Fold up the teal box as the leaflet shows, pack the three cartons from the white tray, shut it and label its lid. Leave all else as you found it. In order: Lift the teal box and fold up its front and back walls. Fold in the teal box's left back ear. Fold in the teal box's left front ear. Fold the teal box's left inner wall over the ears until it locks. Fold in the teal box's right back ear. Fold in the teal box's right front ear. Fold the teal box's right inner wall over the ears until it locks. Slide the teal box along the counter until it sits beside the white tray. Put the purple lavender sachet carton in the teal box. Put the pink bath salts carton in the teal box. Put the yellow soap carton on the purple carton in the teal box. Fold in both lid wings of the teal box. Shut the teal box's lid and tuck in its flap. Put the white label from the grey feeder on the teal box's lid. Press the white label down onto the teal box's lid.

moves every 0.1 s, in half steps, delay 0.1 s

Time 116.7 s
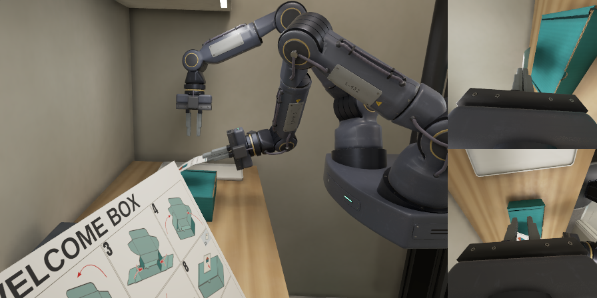C515 R477560514500599486600500498020e548469511 L489570484403525500525597500000e543492439

L512508519
L502500501501502502500
hold
hold
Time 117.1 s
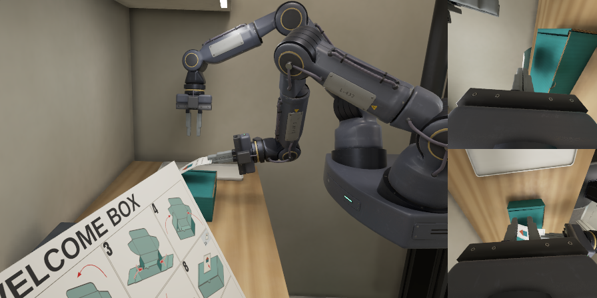C515 R477560514500599486600500498020e548469511 L490572487402521502521598500000e543495442

hold
R494516464504500501500e490512465 L496514499
R486534431511500501500 L489528499
R481542414513500500500 L493534496
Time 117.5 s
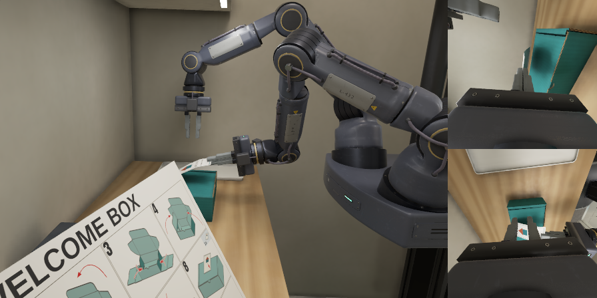C515 R475564507500599490600500498020e546471504 L489575487402521502521598500000e541497443

R483540420513500500500 L503530497
R486540423511500501500 L511528501
R486542429511500501500 L511526501
R494548450 L508516500
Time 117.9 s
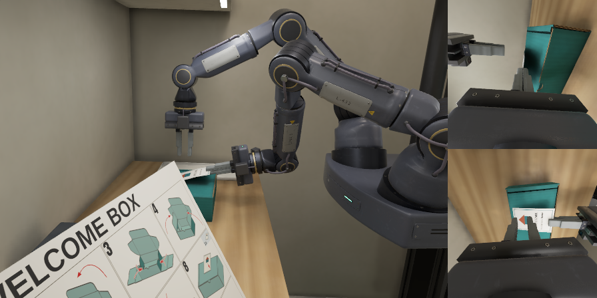C515 R471573491500600499600500498020e542479492 L490582487402521502521598500000e540503445

R502552470504498501500
R507548488e488528481
R507544494500500500500e488526487
R504536499
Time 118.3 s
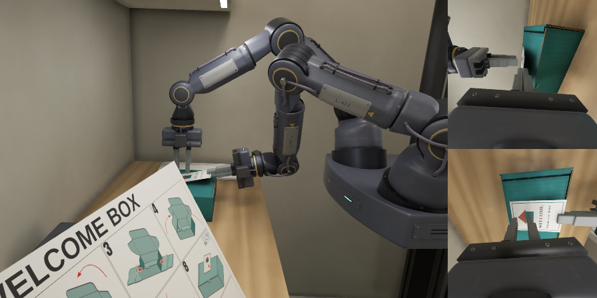C515 R472584487500600501600500499020e539485487 L490582487402521502521598500000e540503445

R502526501 L502498499500500500513
R502514501
R502510501
hold
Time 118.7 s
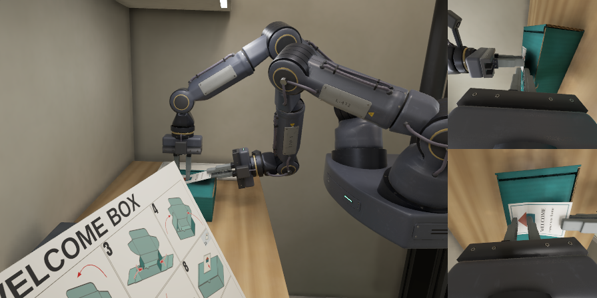C515 R472587487500600500600500498020e538486488 L490582487402521502521598500013e540503445

L504500499
L515500500
L529498500
L535498498
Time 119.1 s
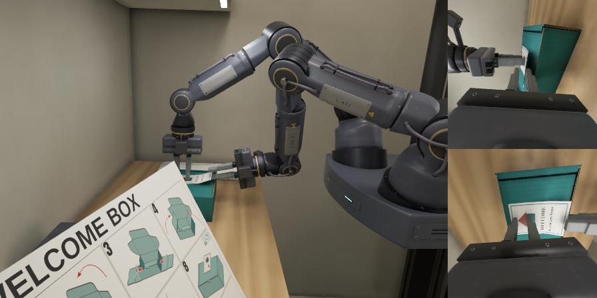C515 R472587487499600500600501498019e538486488 L494582487402521502521598500013e541503446

L535498498500500500527
L535496498499500498500
R504504501 L535490498500498494500
R506490500 L531478499499498484500
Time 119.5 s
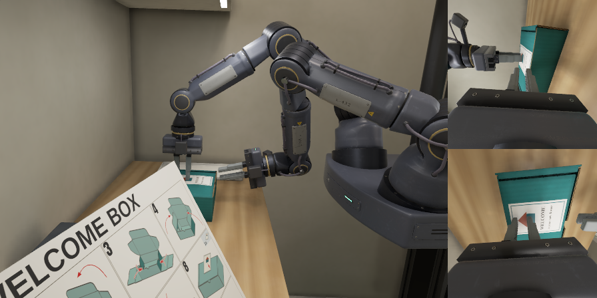C515 R472587487499600500600501498020e538486488 L501581486403524502524597500013e542502447

R513474500 L527468498499500475500
R535472498 L529462498500500471500
R558482498 L531460499499500469500
R564492498 L530460497499500467500
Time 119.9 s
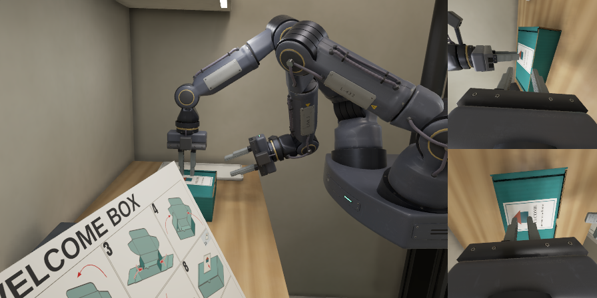C515 R479583487500600500600500498020e543479488 L507574486410543502543590500040e544489438

R560500499 L527462498499500469500
R539512499e514490490 L516476499501500481500
R516520499 L506492500
R504524501
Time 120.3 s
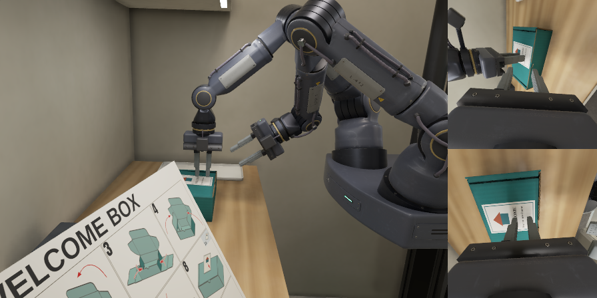C515 R487586486500600500600500499020e547476486 L511569486417556502556583500040e547482431

R502522499
R502514499
hold
hold
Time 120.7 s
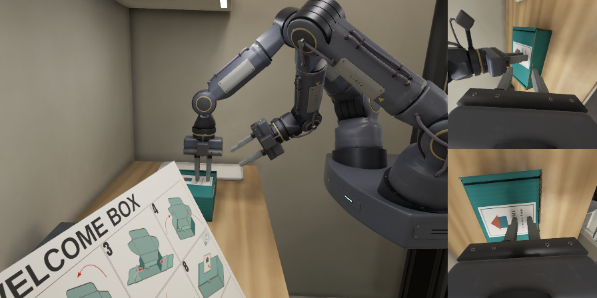C515 R487588487499600500600501498020e546477486 L511569486417556501556583500040e547482431

hold
hold
R504466499
R502426501500500500531
R501408512500500500500
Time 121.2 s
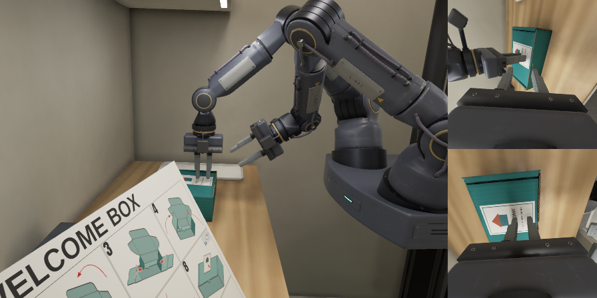C515 R487581487499600500600501498020e549473488 L510569486417556501556583500040e547482431

R502416529e527464521
R499428552e519470530
R497438570e512476540
R496444585e508480548
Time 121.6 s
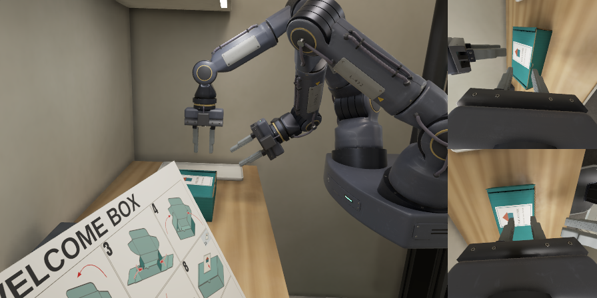C515 R486564497500600500600500499048e554466495 L510569486417556501556583500040e547482431

R497448588e506484548
R497452588e505488546
R497456582e502492541
R499472552
